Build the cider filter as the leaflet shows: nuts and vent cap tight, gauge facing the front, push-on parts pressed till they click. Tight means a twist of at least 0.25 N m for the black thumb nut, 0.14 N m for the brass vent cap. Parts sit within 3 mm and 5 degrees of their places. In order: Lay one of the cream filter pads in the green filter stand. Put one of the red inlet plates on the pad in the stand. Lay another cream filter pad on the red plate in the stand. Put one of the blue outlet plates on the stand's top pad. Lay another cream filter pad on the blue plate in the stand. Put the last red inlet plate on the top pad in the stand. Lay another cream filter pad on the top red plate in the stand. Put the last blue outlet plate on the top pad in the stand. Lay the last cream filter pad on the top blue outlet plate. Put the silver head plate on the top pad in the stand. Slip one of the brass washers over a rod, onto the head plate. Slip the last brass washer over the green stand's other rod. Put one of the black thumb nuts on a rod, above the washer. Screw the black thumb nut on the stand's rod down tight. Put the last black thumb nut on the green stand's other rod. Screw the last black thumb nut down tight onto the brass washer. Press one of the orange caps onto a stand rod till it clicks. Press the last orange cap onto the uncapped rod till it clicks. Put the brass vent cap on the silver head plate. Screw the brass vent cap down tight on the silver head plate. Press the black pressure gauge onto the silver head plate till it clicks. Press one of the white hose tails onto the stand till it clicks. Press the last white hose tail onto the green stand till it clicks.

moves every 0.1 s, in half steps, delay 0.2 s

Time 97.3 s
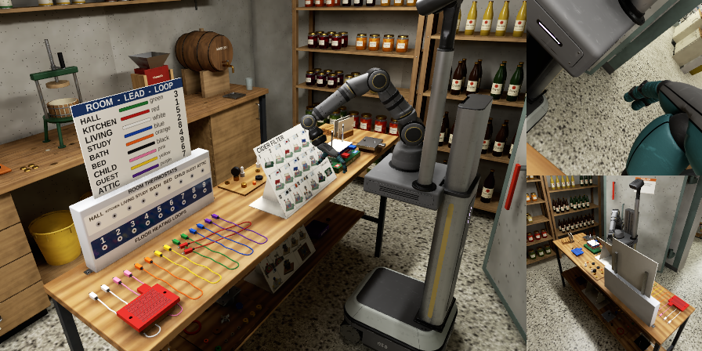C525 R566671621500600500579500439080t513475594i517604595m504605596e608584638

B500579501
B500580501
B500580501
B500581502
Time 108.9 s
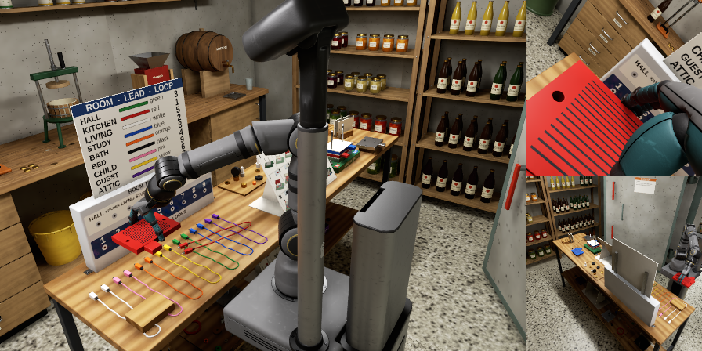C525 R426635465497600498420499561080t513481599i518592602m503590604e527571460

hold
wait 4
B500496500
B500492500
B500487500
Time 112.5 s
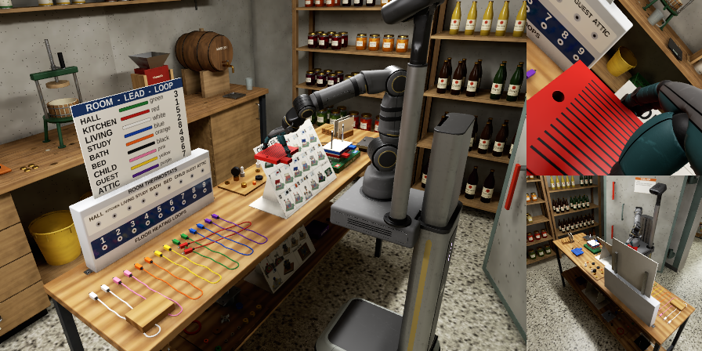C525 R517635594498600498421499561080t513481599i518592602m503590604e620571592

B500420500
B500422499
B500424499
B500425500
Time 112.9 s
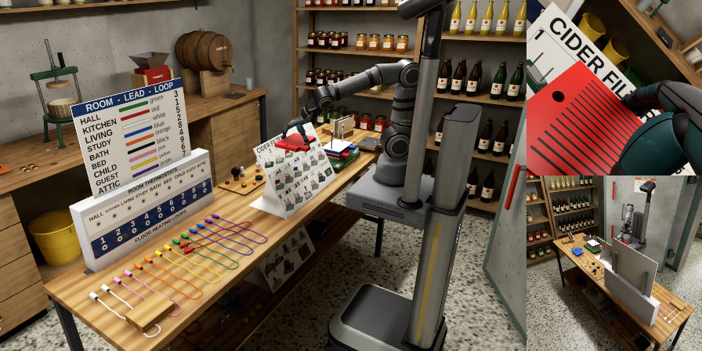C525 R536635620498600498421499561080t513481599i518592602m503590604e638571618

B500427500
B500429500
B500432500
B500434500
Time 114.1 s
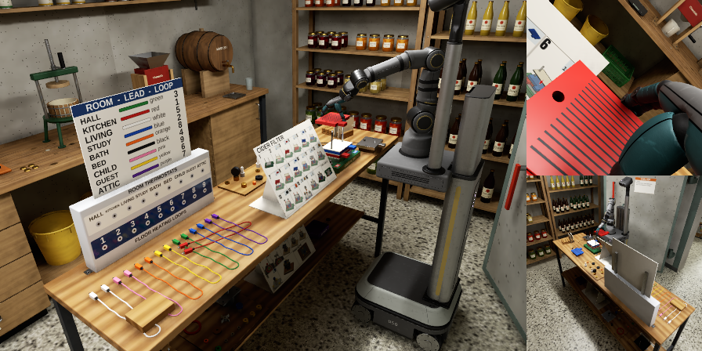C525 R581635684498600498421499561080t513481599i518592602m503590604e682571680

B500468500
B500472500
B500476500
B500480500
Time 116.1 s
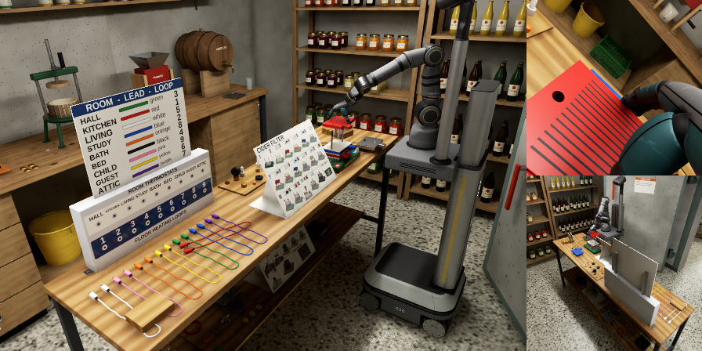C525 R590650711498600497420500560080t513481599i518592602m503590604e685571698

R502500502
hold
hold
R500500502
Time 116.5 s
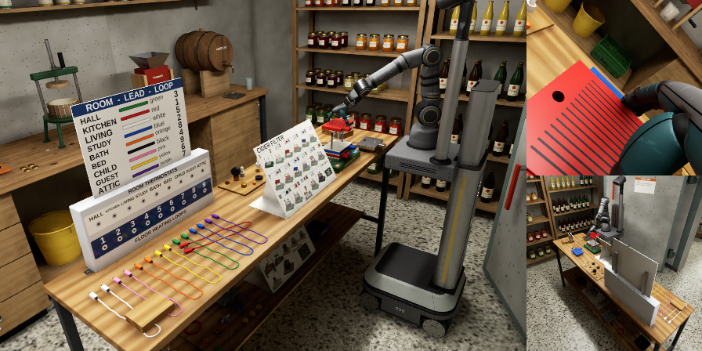C525 R590652711498600497420500560080t513481599i518592602m503590604e684571698

R500504502
R502510502
R502514502
R502514502
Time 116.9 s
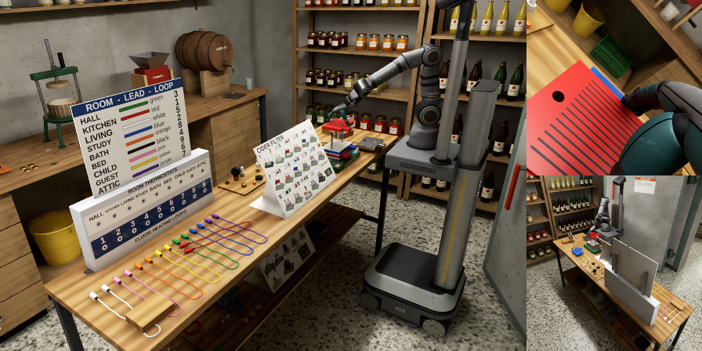C525 R590652711498600497420500560080t513481599i518592602m503590604e684571698

R500510502
R500506502
hold
hold
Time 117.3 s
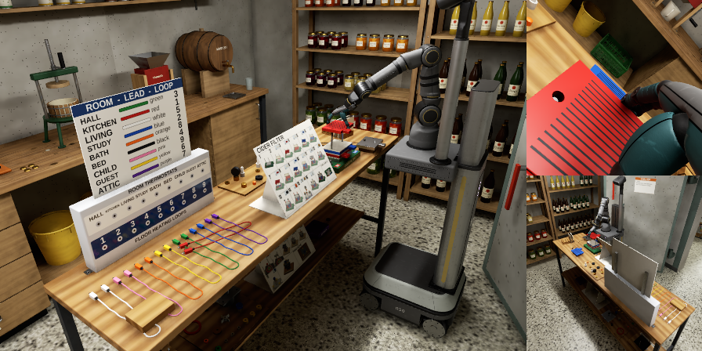C525 R590655711498600497420500560080t513481599i518592602m503590604e683571698

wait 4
R502498504
hold
hold
hold
R500508502
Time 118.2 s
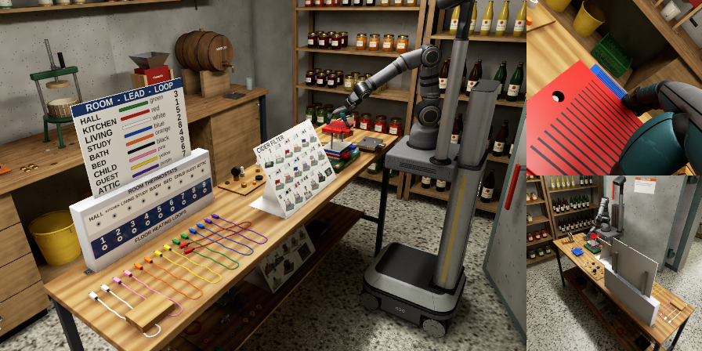C525 R590655711498600497420500560080t513481599i518592602m503590604e683571698

R500520502500498498500
R500542502
R498560502
R500578502
R500584500
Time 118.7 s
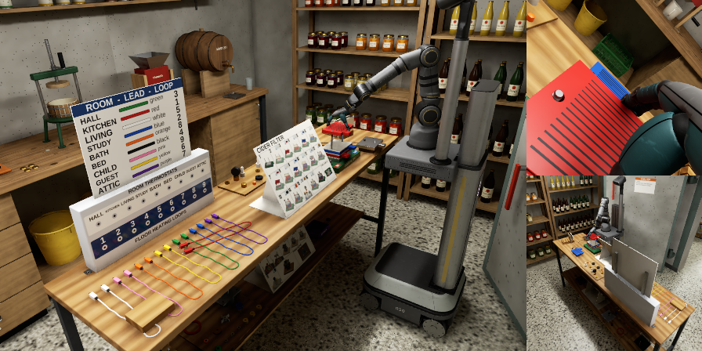C525 R590659711499600498420500560080t513481599i518592602m503590604e680572698

R500576500
R500560500
R500540502
R502522502
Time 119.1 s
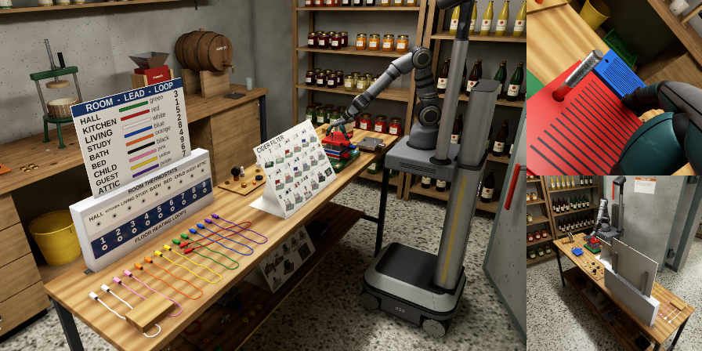C525 R590673711499600498420500560080t513481599i518592602m503590604e671574699

R500508502
hold
hold
R500502502t498515505i500492502m500490501
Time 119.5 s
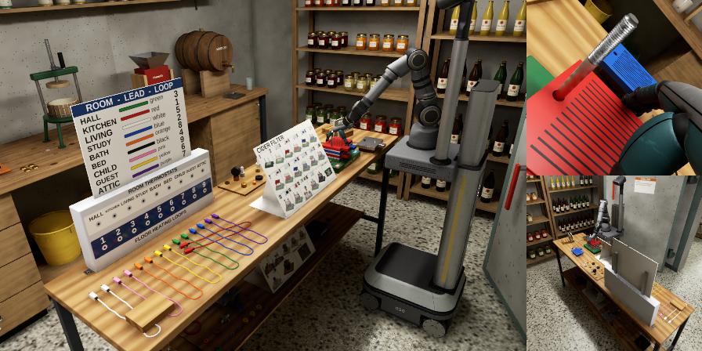C525 R590677711498600498420500560080t513481599i518592602m503590604e669575698

Rt499505502i500497501m500497501
R500494502t500499500i500501500m500501500
R500482502t500499499i500501499m500501499
R500466502t500498498i500501499m500501498
R500456502t500497497i500501498m500502498
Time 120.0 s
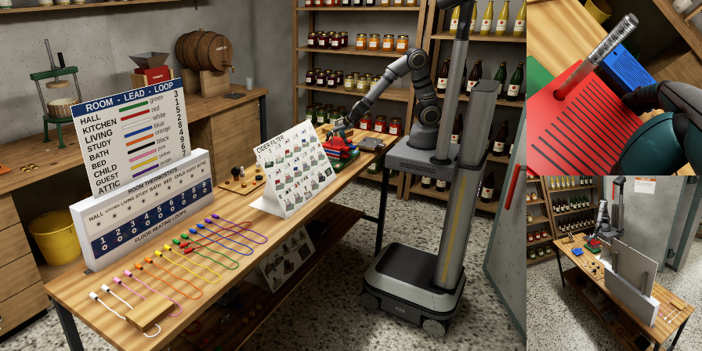C525 R590676711499600498420500560080t513480599i518594601m503593604e670574698

R502458502t500495496i500506496m500506496
R502466500t499496496i500508495m500509495
R500480502t500498498
R500490502m500505497
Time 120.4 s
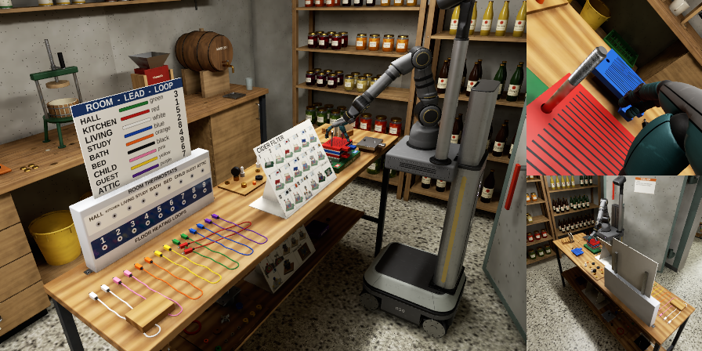C525 R590669711498600498420500560080t513475595i518598598m503597600e675573699

Rt500501501
Rt500501501
hold
R502498502t500502501i499499501m500498502
R506492510502502498500t500507504i499493505m500492505
R514482524506504494500t500512507i500489507m500489507
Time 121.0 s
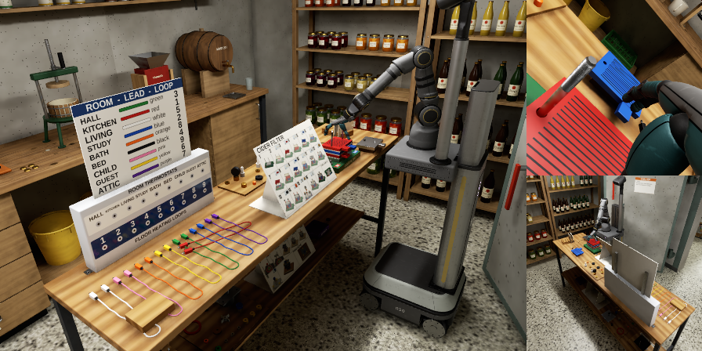C525 R590668711499600498420500560080t513476595i518602596m503602597e675573699

R527470552516508484500i500488507m500488506
R541462580524510476500i500488506m500489504
R551462611530512470500t500505502i500488503m500489502
R553468631532514468500t500509503i500489502m500489501
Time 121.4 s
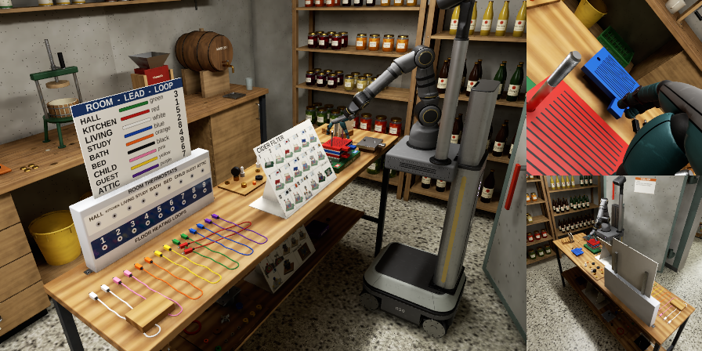C525 R593665716503600503421501562080t513486602i518591603m503591604e678572699

R550478647532514470500t500511502i500490500m500488500
R546488653530512472500i500489500m500488500
R540496656528510474500t500506500i500490500m500488500
R536500658526510474500t500508500i500489500m500488500
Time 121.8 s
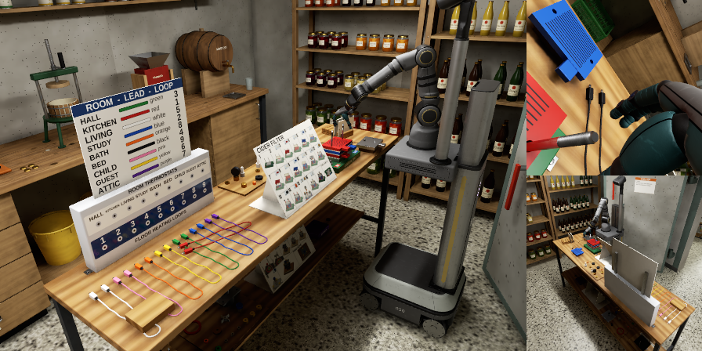C525 R602660738521596520427502568068t513496605i518577606m503577605e678572701

R532506660526510476500t500511500i500489500m500488500
R528512660524510478500t500511500i500489500m500487500
R524518660520508482500t500510500i500487500m500487500
R520520660516506486500t500510500i500493500m500494500
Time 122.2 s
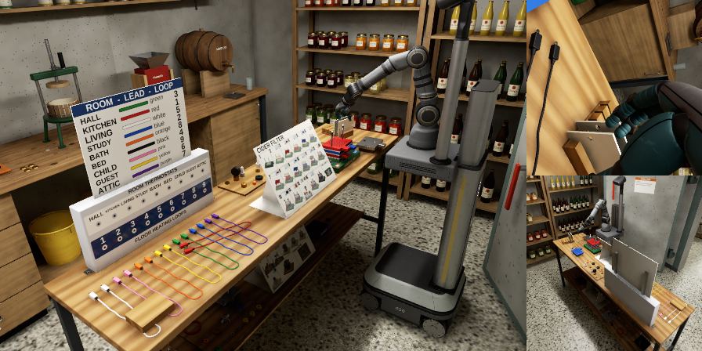C525 R608659765536587532431502572044t513506605i518564606m503562606e670575706

R518526652t500511500i500493500m500495500
R515528636t500511500
R509528604t500507500
R505522570t500508498i500493498m500496499
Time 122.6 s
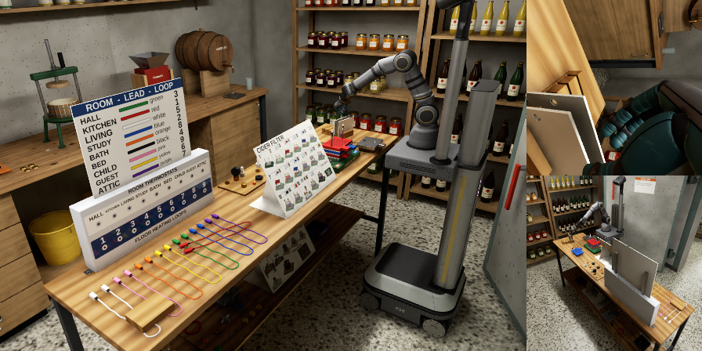C525 R612663792544581538434501575022t513518605i518554606m503553606e660581716

R502514538t500502500i500499500m500500499
Rt500504499i500498499m500499499
Rt501512497i500494498m500497499
R500500502502500500500t500501500i500501500m500501500
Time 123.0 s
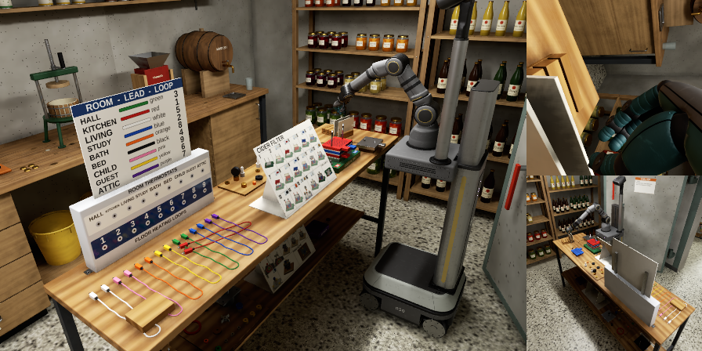C525 R613667804544581538434501575012t513525604i518549605m503550605e657585720

R498500500t500506498i500498499m500499499
Rt499496502i500505502m500503501
hold
Ri500503501
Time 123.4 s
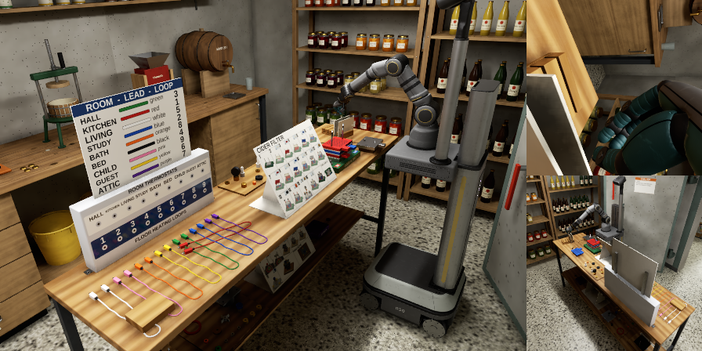C525 R612667804544581539434500575005t513531603i518547604m503549604e657585720

hold
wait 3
R502510498
R502524498
R502542498
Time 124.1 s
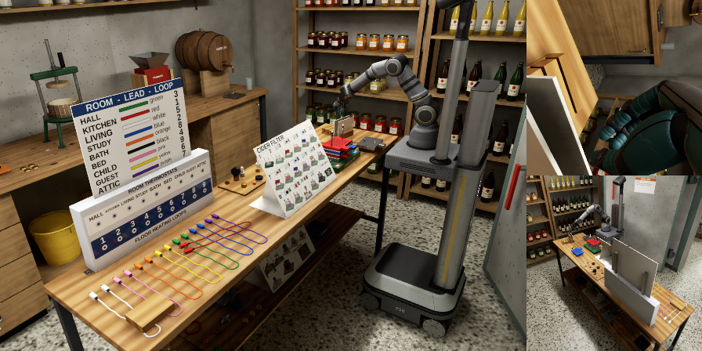C525 R612667804544581539434500575011t512528605i518551605m503551605e657585720

R502552500
R502544500
R502532500
hold
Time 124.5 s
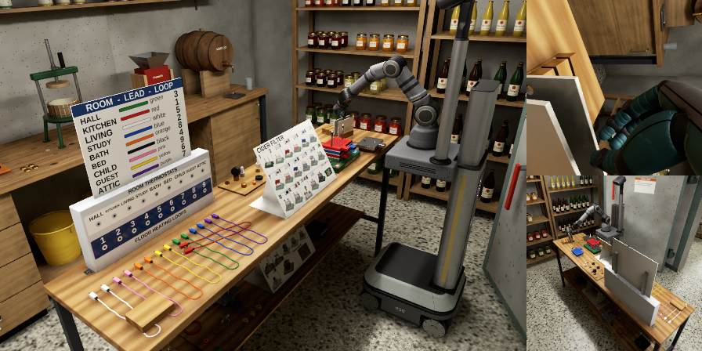C525 R613673804544581539434500575011t512528605i518551605m503551605e653588721

hold
R500500502
hold
hold
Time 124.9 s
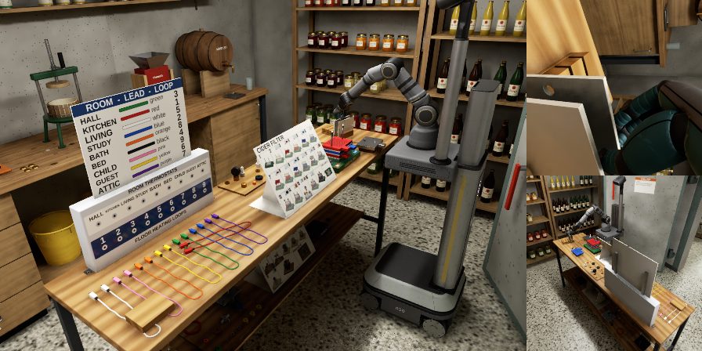C525 R612676803544581539434500575011t512528605i518551605m503551605e652589721

Rt500504500i500497500m500497500
Rt500507500i500495500m500495500
Ri500494500m500495500
Rt500506500i500494500m500494500
Rt500502500i500498500m500494500
R502494500t501509497i499495498m500498499
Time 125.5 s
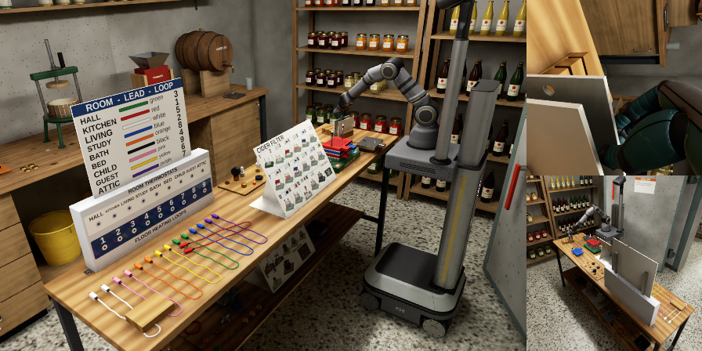C525 R612676803544581539434500575002t512532605i518547606m503547606e652589721

R500484502t503520491i499489494m501496496
R498456506t504530484i498482490m501493494
R496430510498502502500t504530484i499481490m501491495
R492404520492510506500t504528485m501490495
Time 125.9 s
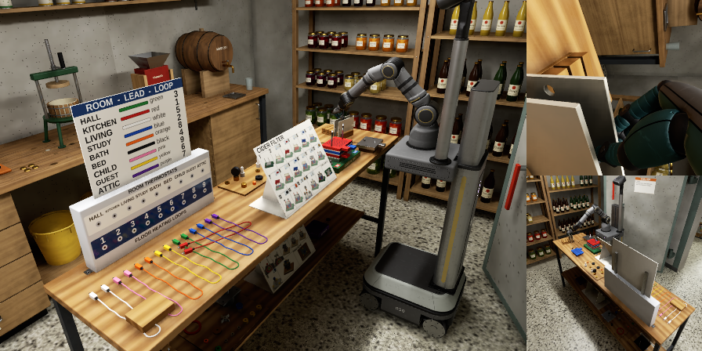C525 R613675804544581539434500575000t513534605i518545605m503546605e654588721

R488390530486520512500
R486394538476534522500m500490495
R490408538468546532500
R496426534462556538500
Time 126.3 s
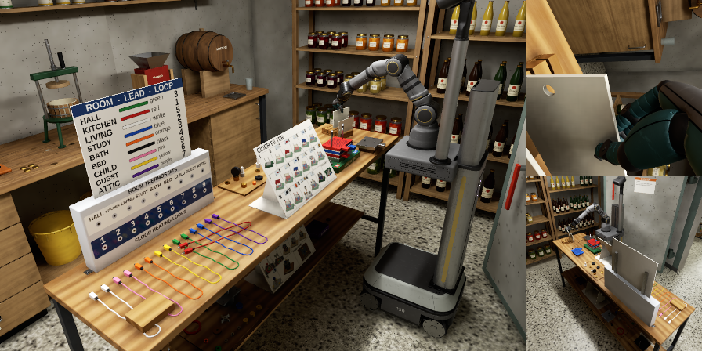C525 R611659807543584532439501579000t512535604i517545605m505546605e659585723

R502436530460560542500
R510444524458562542500
R518450518458564542500
R526458510458564542500
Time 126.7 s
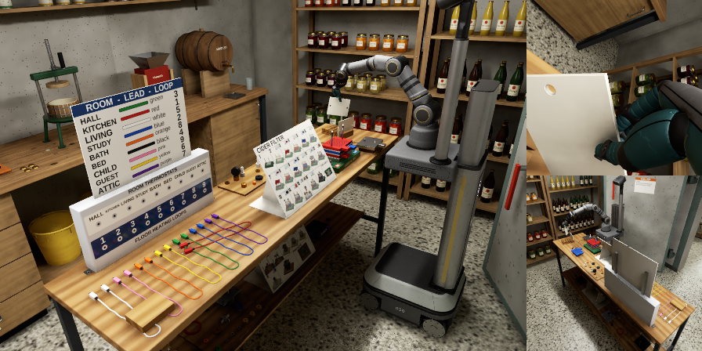C525 R609648811532595504462509592000t512535604i517545605m503546605e660588730

R532464502458564542500
R542472494458562542500
R548480487458562542500
R558488479458562542500
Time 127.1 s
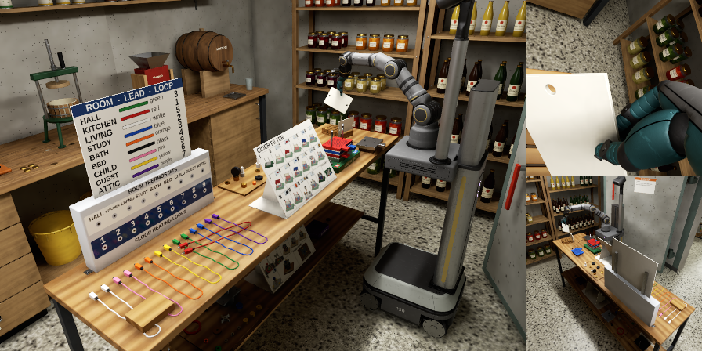C525 R613640812499595469498531595000t512535604i517546605m503546605e663593738

R562496471458564542500
R570504463458564542500
R574512455458564542500
R579518449458562542500
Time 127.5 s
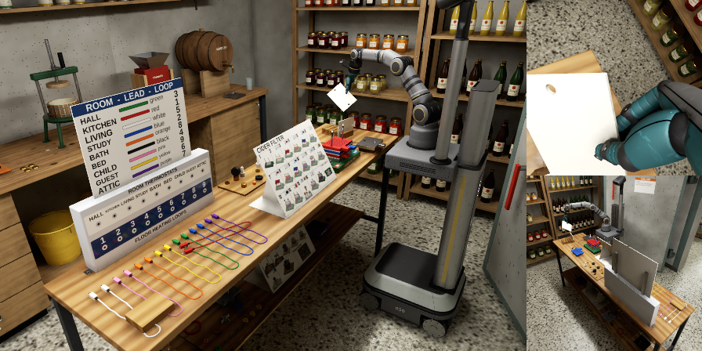C525 R621637808463581454520555581000t512535604i517546605m503546605e674587737

R581524445456562540500
R583528441456562540500
R581532439456562540500
R579532439458562542500
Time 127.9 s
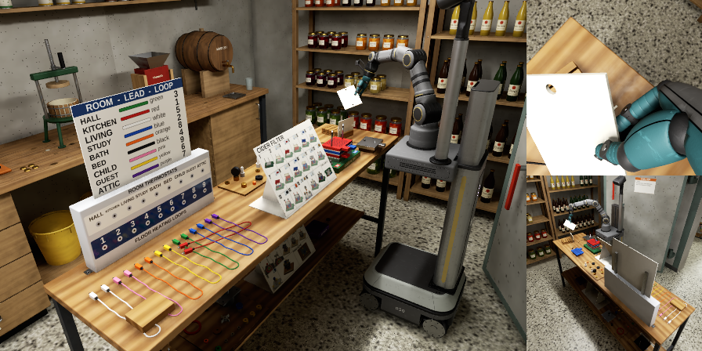C525 R633640799429556457529579554000t512535604i517546605m503546605e684579728

R573532441458562542500
R567528447460558538500
R559524453464554534500
R544516464472540526500
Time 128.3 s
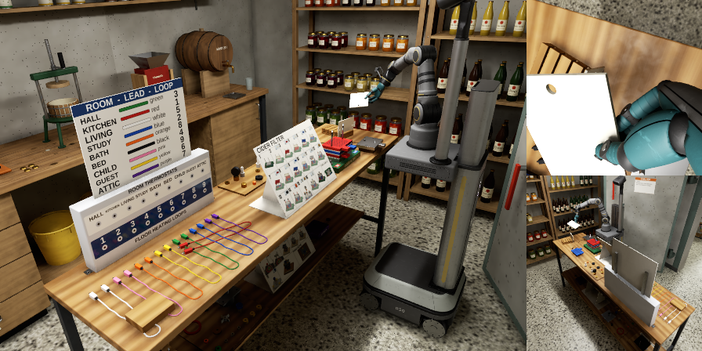C525 R646644790406526478522595521000t512535604i517546605m503546605e690575720

R530510476482528518500
R514504488490514510500
hold
hold
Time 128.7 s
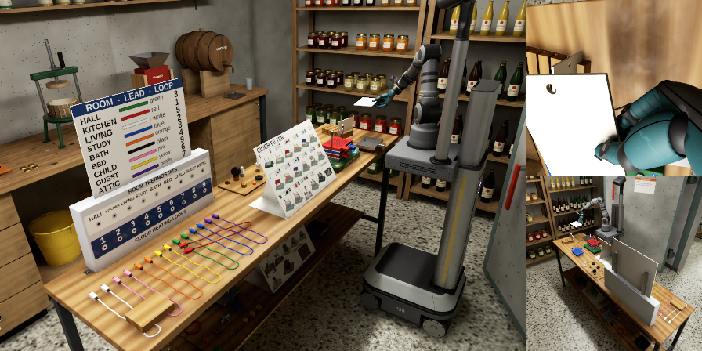C525 R653646784401510498510599502000t512535604i516546605m503546605e692573716

hold
hold
B500505500
B500514500
R498500498t503527485i499480490 B500525499
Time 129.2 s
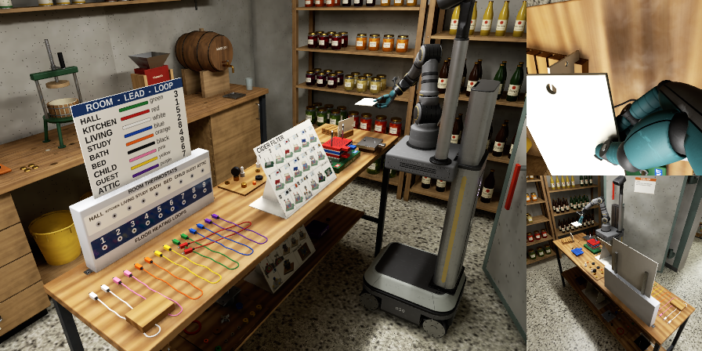C525 R653646784400509499509600500000t512535604i517546605m503546605e692573715

B499536499
B499545499
Ri498481491 B499554499
B500560499
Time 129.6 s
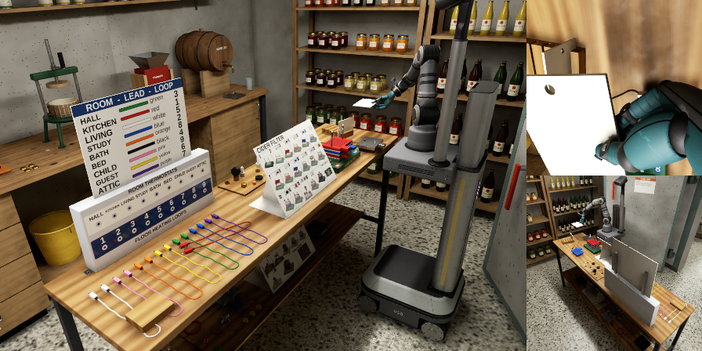C525 R648647775400509499509600500000t512535604i519545605m503546605e685573705

B499566499
B499570498
B499574498
B499574498
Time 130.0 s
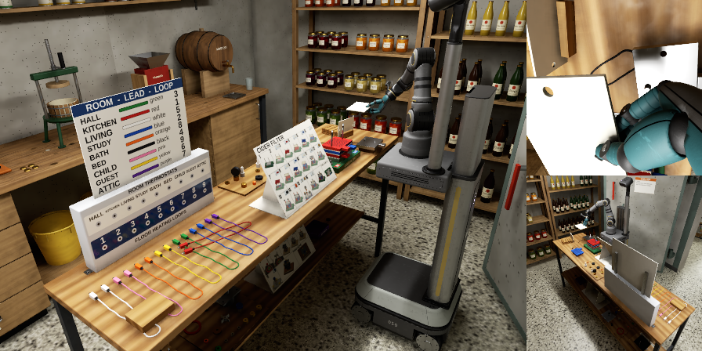C525 R634647755400509500509600500000t512535604i517545606m503546605e670573684

B499573499
B499570498
B499566498
B499560499
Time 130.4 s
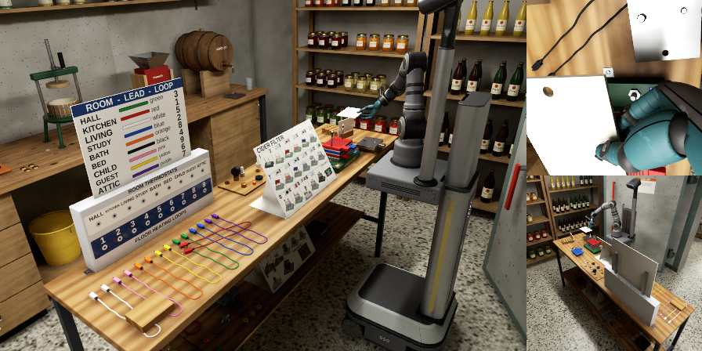C525 R617646731400509500509600500000t512535604i517545606m503546605e653573660

B499553499
B500545499
B500535499
B500524500
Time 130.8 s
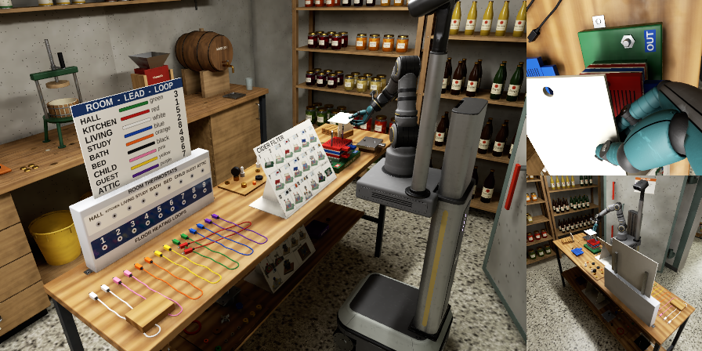C525 R604646712400509501509600500000t512535604i517545606m503546605e640573642

B499513500
hold
hold
hold
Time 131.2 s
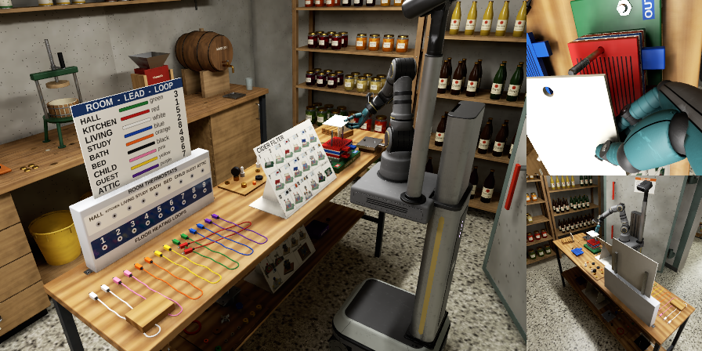C525 R599646705400509501509600500000t512535604i517545606m503546605e637573636

hold
hold
hold
R498508502498502500500
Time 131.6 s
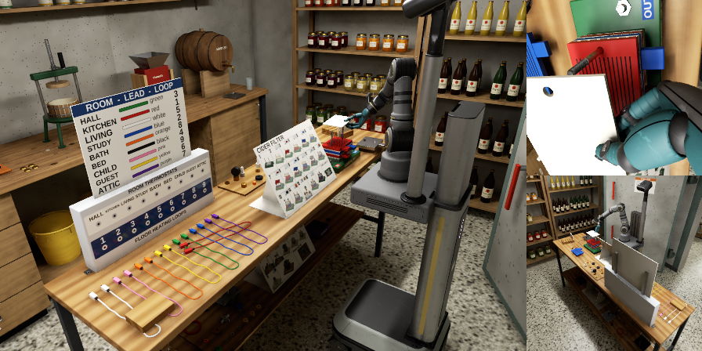C525 R599646705400509501509600500000t512535604i517545606m503546605e637573636

R498516502498502502500
R498528502496504502500
R498532502496504504500t504527486i499480490
R498532502496504502500
R498528500
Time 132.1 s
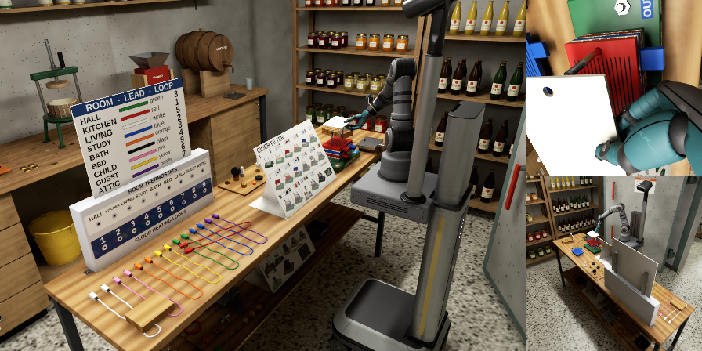C525 R599649705400508502508600499000t512535604i517545606m503546605e637574639

R498524500498502500500
R498520500
R498516502
R500510502
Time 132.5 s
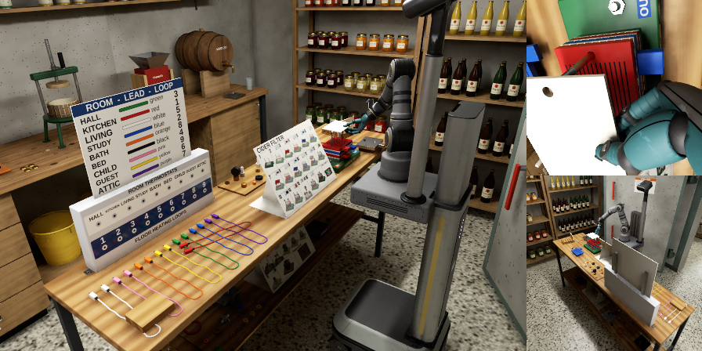C525 R599654705400507503507600497000t512535604i517545606m503546605e637575641

R500506500
R500502500
hold
hold
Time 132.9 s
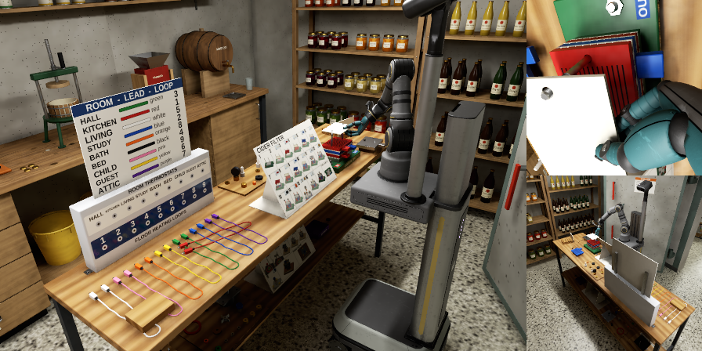C525 R599656705400507504507600497000t512535604i517545606m503546605e637575642

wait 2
R498504502496500496500
R498512502492500490500
R498524502484500478500
R496534504478500470500
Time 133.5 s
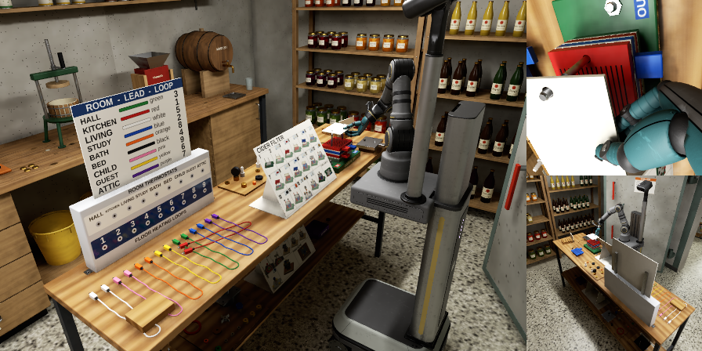C525 R599657705401509503509599495000t512535604i517545606m503546605e637576642

R496540504476500468500
R496538504478500472500
R496530502484500482500
R496518502
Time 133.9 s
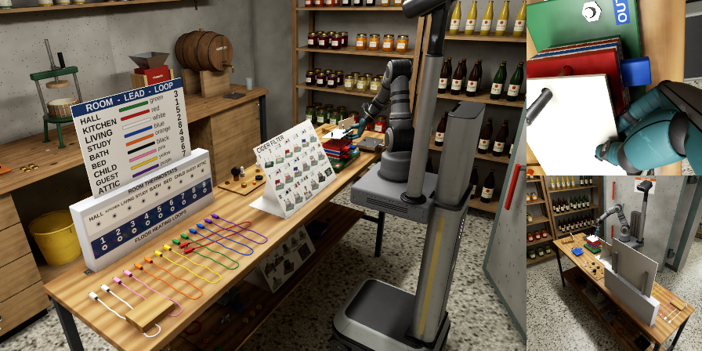C525 R598664705404526501526595483000t512535604i517545605m503546605e635577645

R498510502496500496500
hold
R498502502
hold
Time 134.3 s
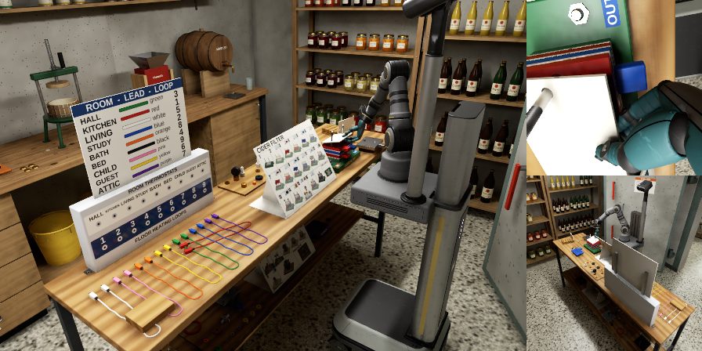C525 R598666705405531500530593479000t512535604i517545605m503546605e634578647

hold
Rt502514495i500490496m500495498
R498502500t499500500i500499500m500499500
R502500498t500499500i500501500m500501500
R506496494t500499500i499502500m500502500
R518490486t500499499i499502499m500503499
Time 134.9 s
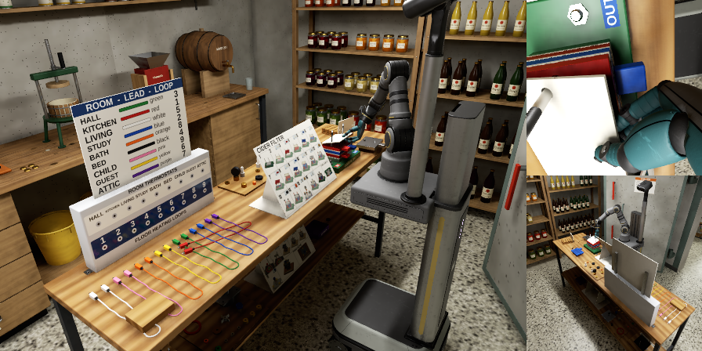C525 R598666705405531500530593479001t511533605i518546606m503547606e634578647

R530484478t500499499i500502499
R532484476i500502500
R526486480m500500501
R514492488t500499500m500499500
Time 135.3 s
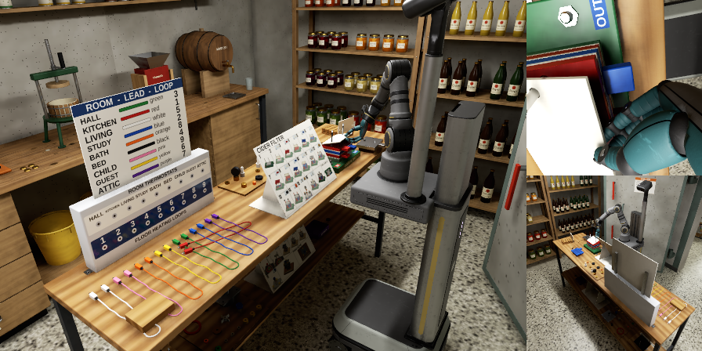C525 R602664702405531500530593479005t512532604i517549605m503550605e635576644

hold
R502498498t501499501i500499500m500499500
hold
hold
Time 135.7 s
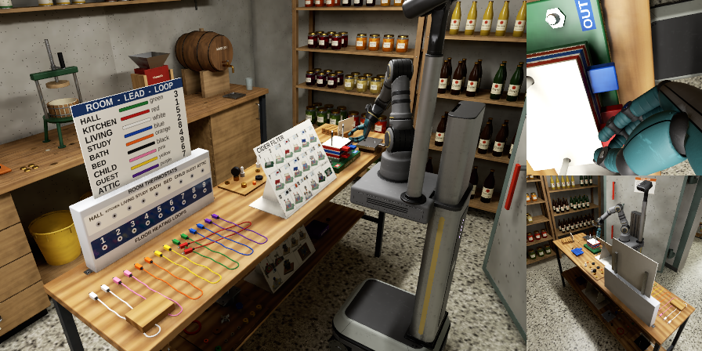C525 R604663701405531500530593479006t512530605i517549606m503549605e636575642

R500492500504494500500t501497500i501502500m500502500
R500482500510486498500t500492500i501508500m500508500
R496464500522470494500t500487500i500513500m500514500
R492448500530458492500t500483500i500517500m500517500
R480432500540444490500t500481500i500518500m500518500
